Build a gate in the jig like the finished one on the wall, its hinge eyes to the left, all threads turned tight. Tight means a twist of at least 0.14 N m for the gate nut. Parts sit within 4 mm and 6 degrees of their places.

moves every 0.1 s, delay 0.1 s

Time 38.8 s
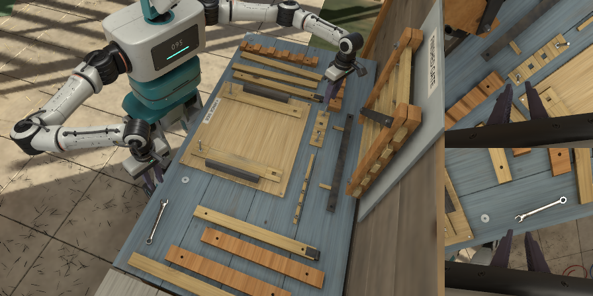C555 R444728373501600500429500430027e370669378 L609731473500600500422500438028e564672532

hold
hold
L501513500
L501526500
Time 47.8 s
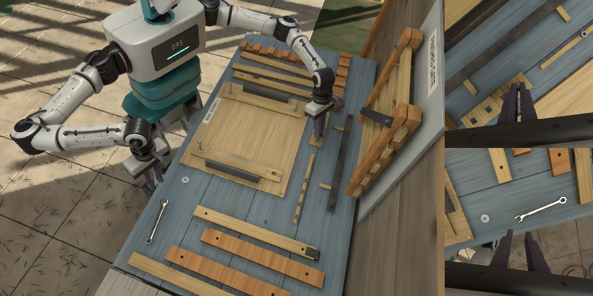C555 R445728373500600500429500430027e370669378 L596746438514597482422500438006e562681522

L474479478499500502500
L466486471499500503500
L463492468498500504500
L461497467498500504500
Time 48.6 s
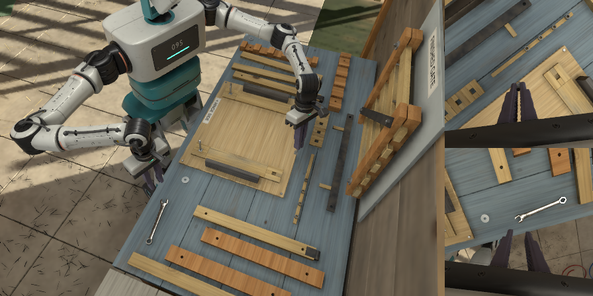C555 R445728373500600500429500430027e370669378 L569737415505598478422490438006e557679504

L462504468498500504500
L468510473498500503500
L475514479
L487510488
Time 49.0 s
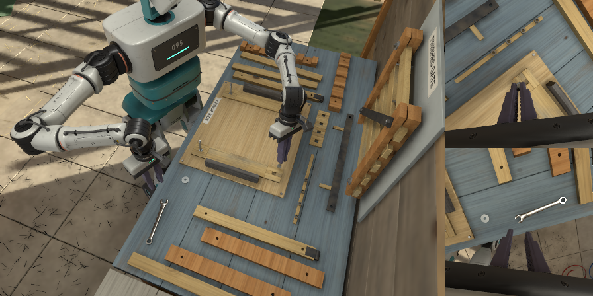C555 R445728373500600500429500430027e370669378 L552739401500597476423484438006e551681492

hold
hold
L500500501
L500501500
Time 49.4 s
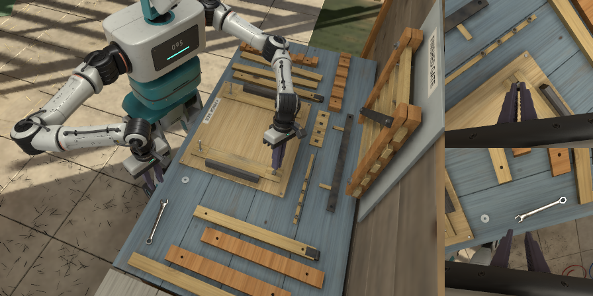C555 R445728373500600500429500430027e370669378 L549741398499597475423484438006e549682490

L500503500500500501500
L500505500
L500504500
L501503501
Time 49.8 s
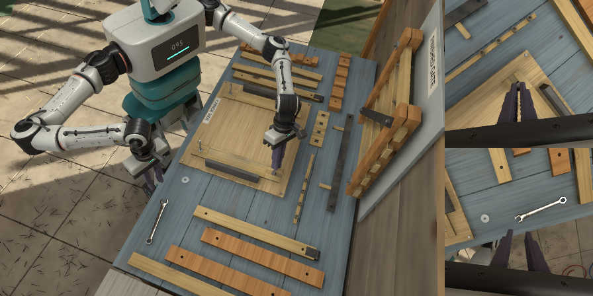C555 R445728373500600500429500430027e370669378 L549743398498597475423483438006e549683490

L502502501
L504502502501501500500
L505502503
L503502502501500499500
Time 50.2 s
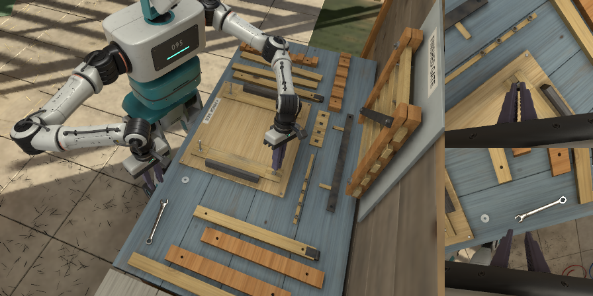C555 R444728373500600500429500430027e370669378 L550743398498597475423483439006e549683490

L501502501502499495500
L499504500504499491500
L498505499505500489500
L497504498505500489500
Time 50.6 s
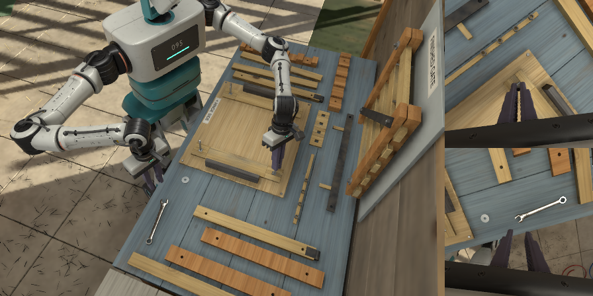C555 R444728373500600500429500430027e370669378 L549744398504597477422489438006e548683489

L498502499503500493500
hold
hold
L500501500500500500520
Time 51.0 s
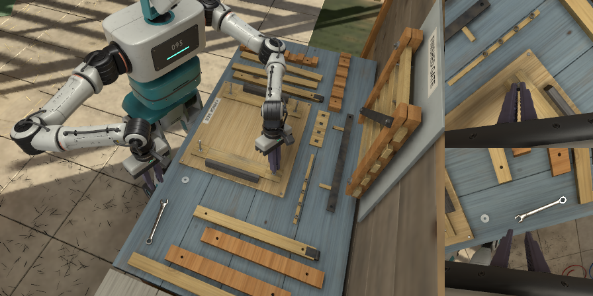C555 R445728373500600500429500430027e370669378 L548745398514597482422500438006e545682485

hold
hold
hold
hold
hold
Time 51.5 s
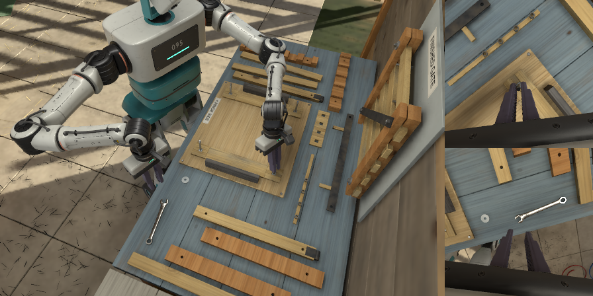C555 R445728373500600500429500430027e370669378 L548745398515597482422500438021e545682485

hold
hold
L500490500500500501539
L500479501
L503468504500499500500e505481503
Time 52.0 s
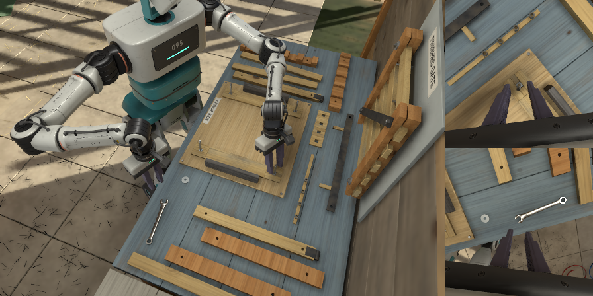C555 R445728373500600500429500430027e370669378 L548744398514597482422500438048e546681485

L508464509501496500500
L518475523501489501500
L527490535501483502500
L532498541501478503500
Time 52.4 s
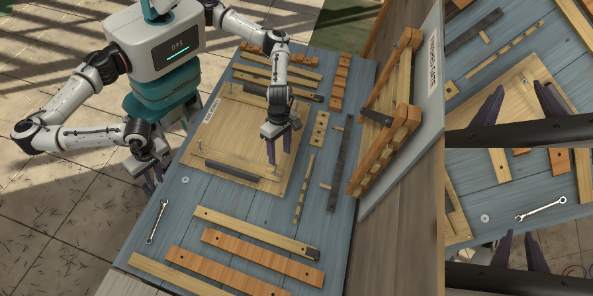C555 R444728373500600500429500430027e370669378 L551731401515597483425500434065e549674489

L532500541501476503500
L531501541501476503500e515500529
L531501541501476503500e513499529
L532501541501476503500e511501529
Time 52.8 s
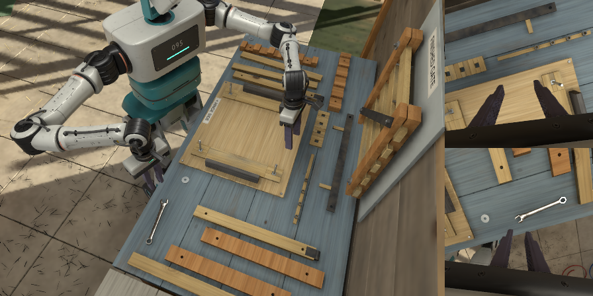C555 R445728373500600500429500430027e370669378 L566730421515598490455498411065e557675503

L531501541501476503500e510500529
L531500541500476503500
L531499540500477502500
L530500540500477503500
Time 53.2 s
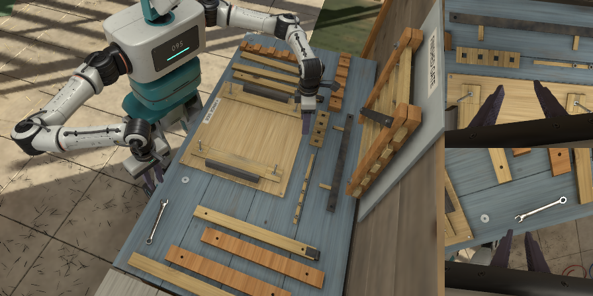C555 R445728373500600500429500430027e370670378 L581730440514599495492497400065e562675517

L531501540499476503500
L531501540499476502500
L531501540499476502500e502497524
L531500540499476502500
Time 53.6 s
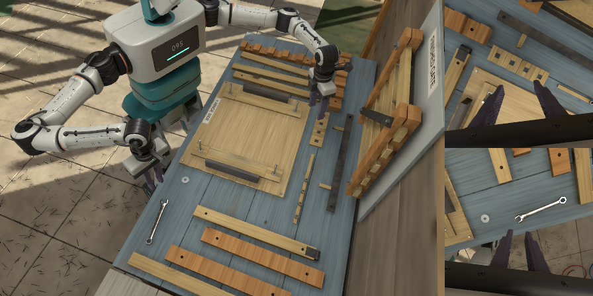C555 R445728373500600500429500430027e370670378 L594730458510599498528496404065e564676529

L531500540499476502500
L531501539498476502500
L531500539498476501500
L531500539498476501500
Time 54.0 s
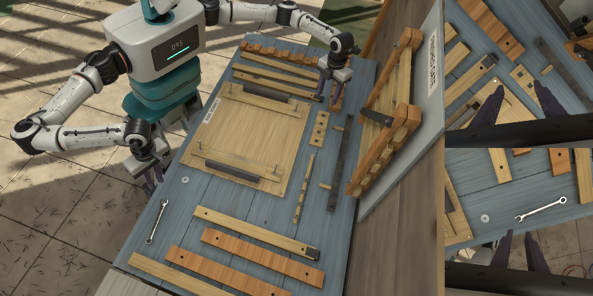C555 R445728373500600500429500430027e370669378 L608730476507600499562495421065e564676539

L531500539498477500500
L531500539498477500500
L531500539498477500500e499495508
L528500535498483500500e500493504
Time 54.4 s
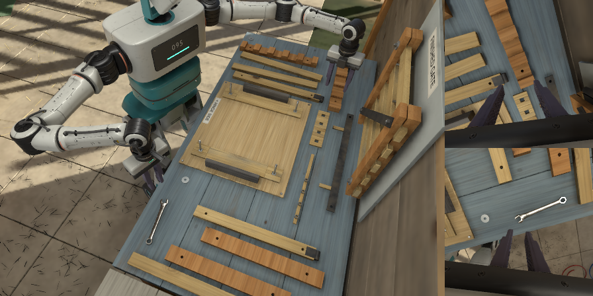C555 R445728373500600500429500430027e370669378 L622730493506600498586494449065e563675544

L524500530499491500500
L514500517500496499500
hold
L500500500
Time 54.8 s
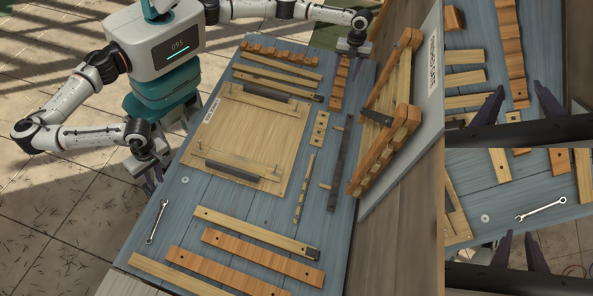C555 R445728373500600500429500430027e370669378 L632731506506600497594493465065e563673545

hold
L501502502
L504510510
L508520519
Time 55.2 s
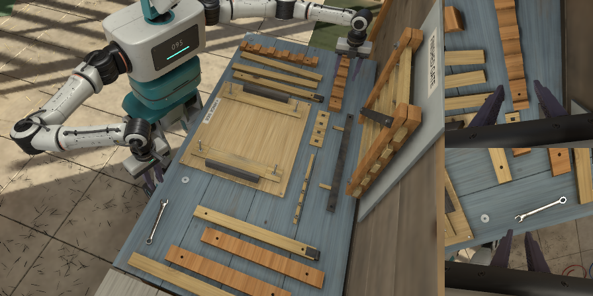C555 R445728373500600500429500430027e370669378 L632731506507600497594493465065e563673545

L510529523
L508534522
L505535514
L502533506
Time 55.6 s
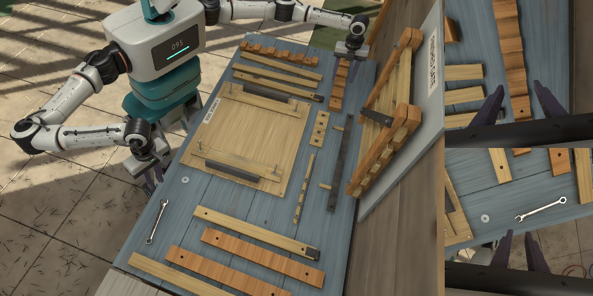C555 R445728373500600500429500430027e370669378 L635743515506600497594493465065e562677547

L501527501
L500519499
L500509499
L500503500
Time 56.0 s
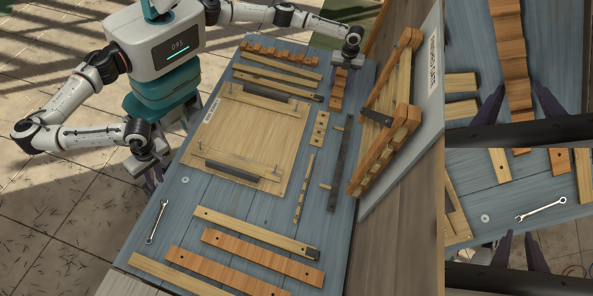C555 R445728373500600500429500430027e370669378 L636755517506600497593493465065e562682546

hold
hold
L500499500500500500473
hold
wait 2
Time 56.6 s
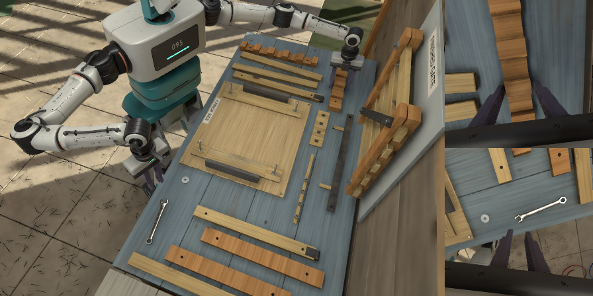C555 R445728373500600500429500430027e370669378 L636755517507600497593493465065e562682546

hold
hold
hold
hold
L500490500
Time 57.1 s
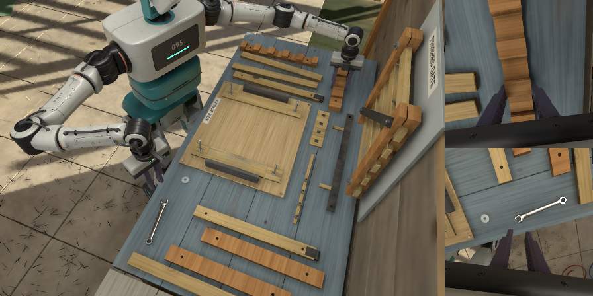C555 R445728373500600500429500430027e370669378 L636755517506600497594493465049e562682546

L500477499500501500500
L496464497501504500500
L490456494501508500500
L481458488500511500500e499484517
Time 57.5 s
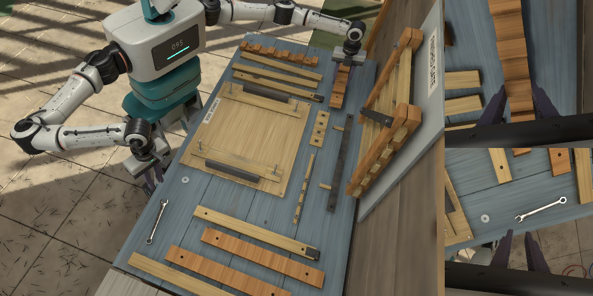C555 R445728373500600500429500430027e370669378 L635746516506600497592493463049e562679548

L471465481500513501500
L463477475501514502500
L458487472501515502500
L456495471500515501500
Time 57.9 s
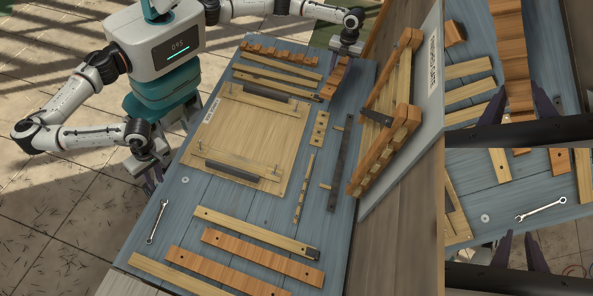C555 R445728373500600500429500430027e370669378 L624731508506600497584494446049e561674555

L455499470500515501500
L455500470500515502500
L456500469500515502500e501500497
L456500469500515501500e502499494
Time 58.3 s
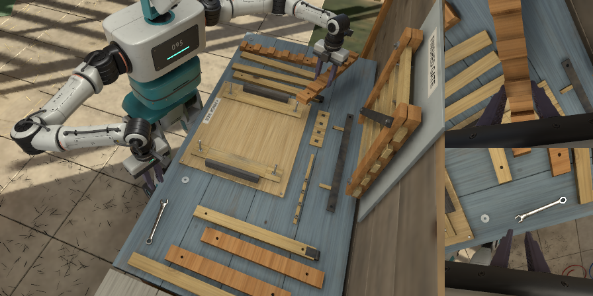C555 R445728373500600500429500430027e370669378 L604730495504600497569495428049e560676559

L455500469500515501500
L455500470501515501500
L456500471501514501500
L457500471501514501500
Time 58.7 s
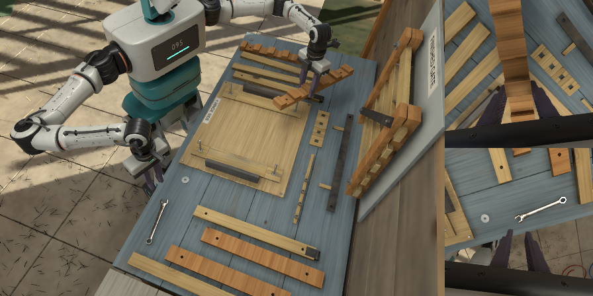C555 R445728373500600500429500430027e370669378 L585730482502600497551496414049e561676555

L457499470500515501500
L456499470500515500500e504502475
L456499471500514500500e504499472
L457499471501514501500
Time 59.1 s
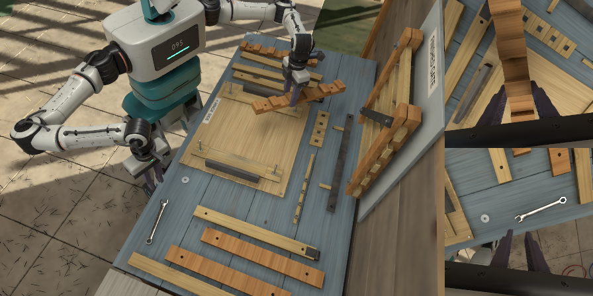C555 R445728373500600500429500430027e370669378 L565730469501600497530497405049e563678544

L457499471501515501500
L457499471500515500500
L457500471500515500500
L457500471500515500500
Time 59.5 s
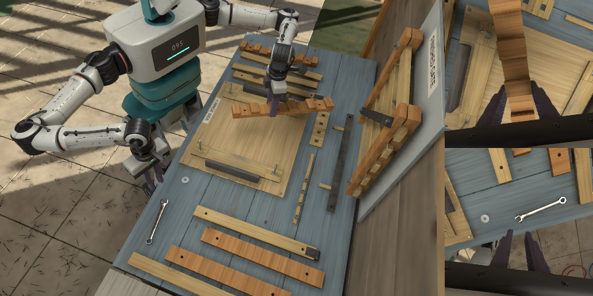C555 R445728373500600499429500430027e370670378 L548730457500600498511498401049e563679528

L457499471500514500500e492493459
L457499470500514500500e490486459
L457499471501515500500e486490457
L456499471500515500500e482497457
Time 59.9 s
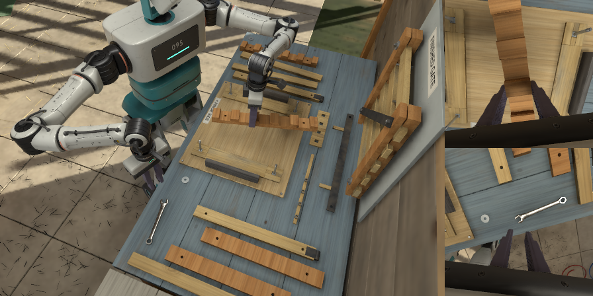C555 R445728373500600500429500430027e370669378 L526730443500600499485499401049e560676509

L457499471500513500500e480498460
L461499474500510500500
L468500478500506500500
L482500487
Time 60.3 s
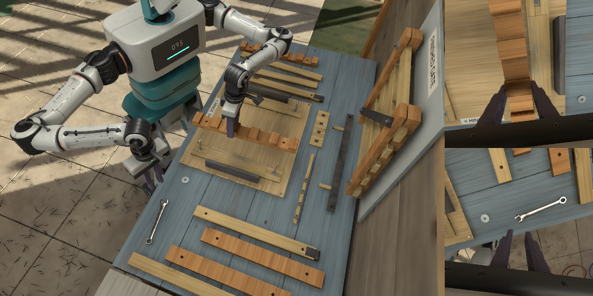C555 R445728373500600500429500430027e370669378 L509730431499600501467501406049e550675490

L495499496
L500499500499500500500
hold
L500500498
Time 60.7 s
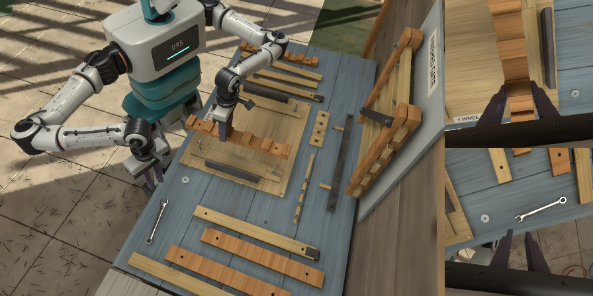C555 R445728373500600500429500430027e370669378 L503730427499600501464500407049e547675486

L500502485500500499500
L500506472499500499500
L500510473499500499500
L500511483
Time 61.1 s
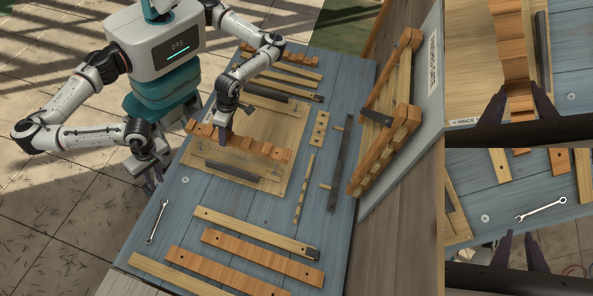C555 R445728373500600500429500430027e370669378 L503732420500600501464500407049e544675482

L500507492
hold
hold
hold
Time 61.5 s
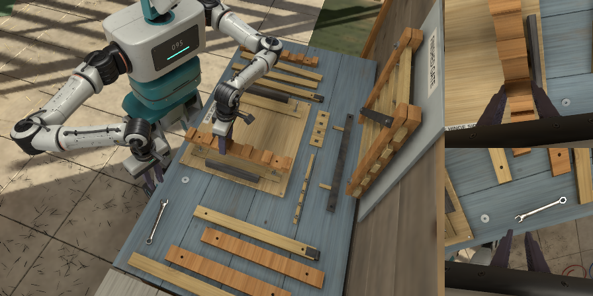C555 R445728373500600500429500430027e370669378 L503735416500600500463500407049e541676479

hold
L500500500
L500502500
L500504500
L500504500
L500505500
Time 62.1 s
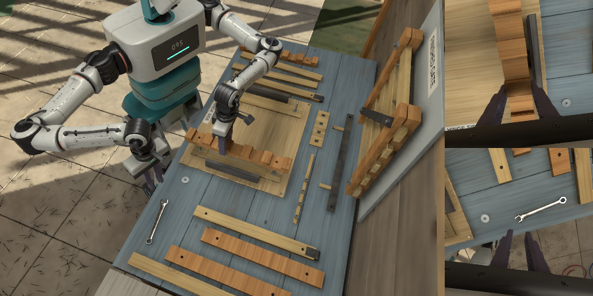C555 R445728373500600500429500430027e370669378 L503736416500600500463500407049e541677480

L500505501
L500505501
L500505500
L500505500
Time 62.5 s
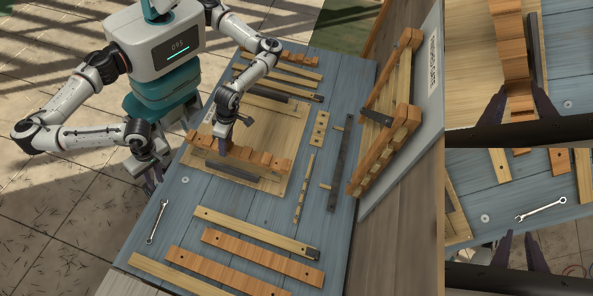C555 R445728373500600500429500430027e370669378 L503738416500600500464500407049e541678480

L500505500
L500505500
L501505500
L500505500
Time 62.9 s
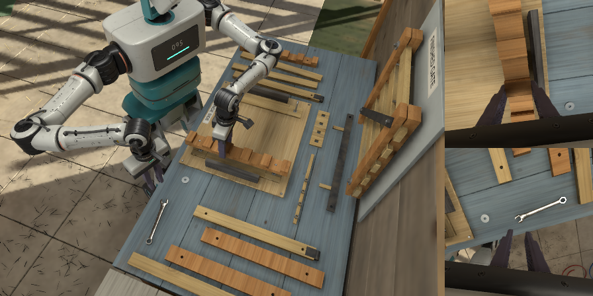C555 R445728373500600500429500430027e370669378 L503741416500600500463500407049e541680480

L500505500
L500504500
L500505500
L500505500
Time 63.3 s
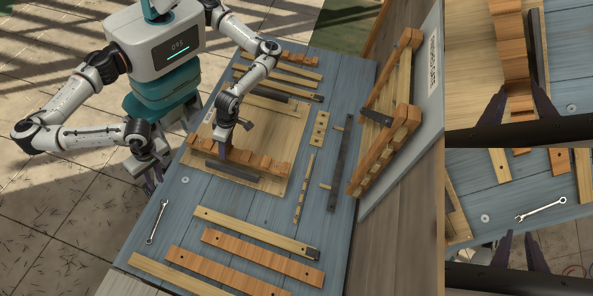C555 R445728373500600500429500430027e370669378 L503743416500600500463500407049e541681480

L500505500
L500505500
L500505500
L500504500
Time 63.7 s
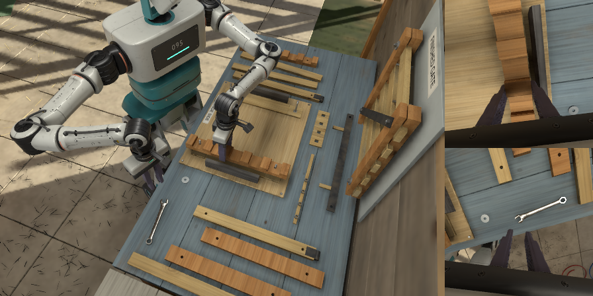C555 R445728373500600500429500430027e370669378 L503746416500600500464500407049e541682480

L500505500
L500505500
L500505500
L500505500
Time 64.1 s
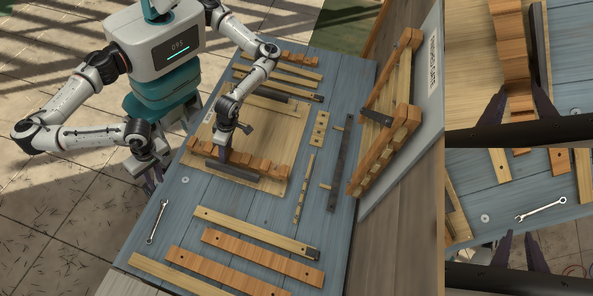C555 R445728373500600500429500430027e370669378 L503749416500600500464500407049e541684480

L500505500
L500504500
L500503500
hold
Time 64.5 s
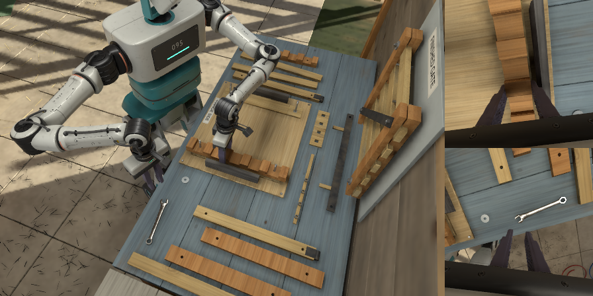C555 R445728373500600500429500430027e370669378 L503751416500600500463500407049e541685481

hold
L501500500500500499510
L501500500500500499507
hold
L500500500499500500500
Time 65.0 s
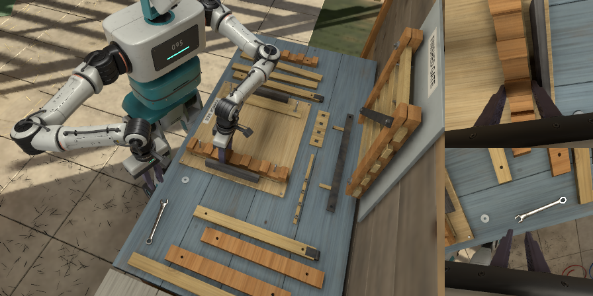C555 R445728373500600500429500430027e370669378 L503751416500600501463501407059e540685480

hold
hold
hold
hold
L500490500e501492499
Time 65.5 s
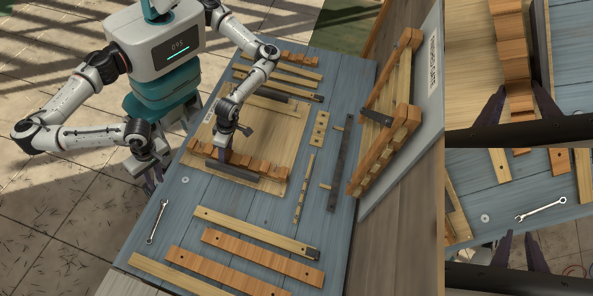C555 R445728373500600500429500430027e370669378 L503751416500600500463500407056e541685481

L500479501e502485498
L504471507
L510469517500501500500
L517479529500503500500
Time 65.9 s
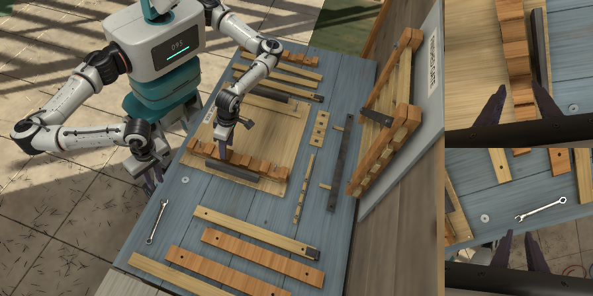C555 R444728373500600500429500430027e370669378 L504741418500600499463500407056e542680481

L523491539501504500500
L525497544501504500500
L525498544501504500500
L525498544501505500500
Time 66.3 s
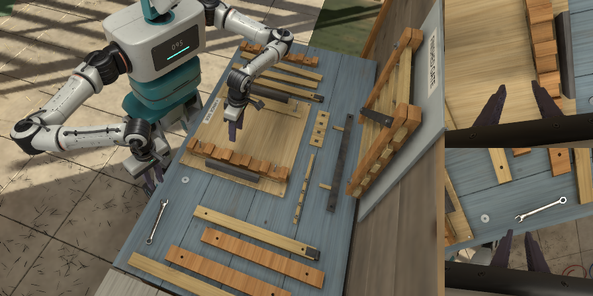C555 R445728373500600500429500430027e370669378 L514737435501600499458499409056e553679496

L526498544501505500500e519496548
L526498544501504500500
L525497544501504500500
L525497544501505500500
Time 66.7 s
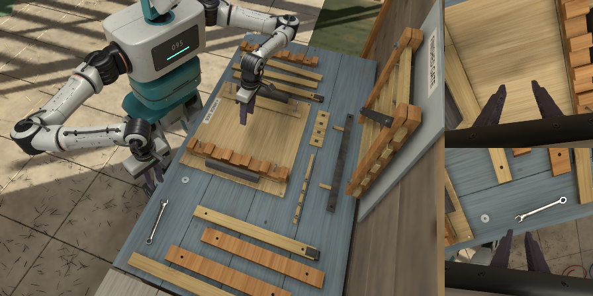C555 R445728373500600500429500430027e370669378 L526736455501600499452499412056e562678517

L525498544501505500500
L525498544501504500500
L526498543501504500500
L526498543501504500500
